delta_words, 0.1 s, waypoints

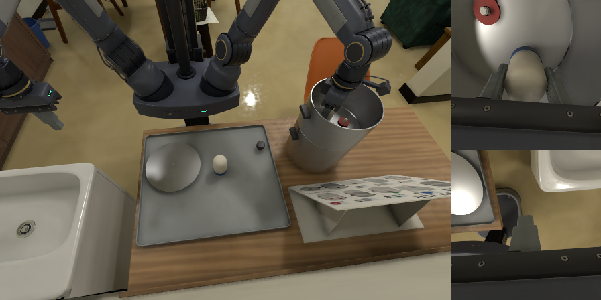R -447 444 338, 0 100 0, -99 0 -11, 0. L 315 502 427, 0 100 0, -57 0 -82, 50. Base. Camera 735, 1 86 51, 100 -1 0

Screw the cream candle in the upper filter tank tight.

R right 0 tipaway 0 open 1 L right 0 tipaway 0 open 11 B500500500
